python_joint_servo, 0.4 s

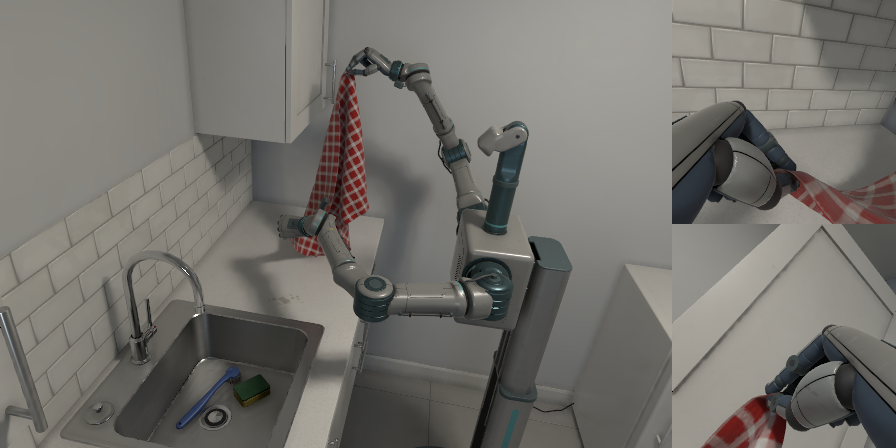R joints 153 66 85 89 -97 -65 51, 527 -363 1601, 88 -11 -46, 45 -5 89, 0, tips 17 42 123, 25 48 119, 7 49 124, -8 28 65, -17 31 56. L joints 89 21 96 84 -113 -46 105, 657 -145 1115, 11 -73 -67, -99 -3 -13, 0, tips 14 -40 123, 18 -51 120, 6 -50 124, -8 -29 64, -17 -31 56. Torso joints 840. Camera 317 1232 1881, 12 -88 -47, -98 -17 5
right.servo_j([2.672, 1.143, 1.487, 1.556, -1.690, -1.141, 0.889])
right.gripper.move(0.000)
right.move_thumb(0.017, 0.042, 0.123)
right.move_index(0.025, 0.048, 0.119)
right.move_middle(0.007, 0.049, 0.124)
right.move_ring(-0.008, 0.028, 0.065)
right.move_little(-0.017, 0.031, 0.056)
left.servo_j([1.553, 0.370, 1.667, 1.459, -1.970, -0.798, 1.830])
left.gripper.move(0.000)
left.move_thumb(0.014, -0.040, 0.123)
left.move_index(0.018, -0.051, 0.120)
left.move_middle(0.006, -0.050, 0.124)
left.move_ring(-0.008, -0.029, 0.064)
left.move_little(-0.017, -0.031, 0.056)
torso.move(0.840)

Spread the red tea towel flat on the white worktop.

right.servo_j([2.612, 1.243, 1.501, 1.516, -1.644, -1.077, 0.724])
right.move_thumb(0.020, 0.074, 0.105)
right.move_index(0.019, 0.037, 0.114)
right.move_middle(0.004, 0.033, 0.114)
right.move_ring(-0.008, 0.028, 0.064)
right.move_little(-0.016, 0.031, 0.057)
left.servo_j([1.661, 0.423, 1.711, 1.326, -1.646, -0.800, 1.265])
left.move_thumb(0.020, -0.072, 0.105)
left.move_index(0.020, -0.038, 0.115)
left.move_middle(0.004, -0.033, 0.114)
left.move_ring(-0.008, -0.029, 0.063)
left.move_little(-0.016, -0.030, 0.058)
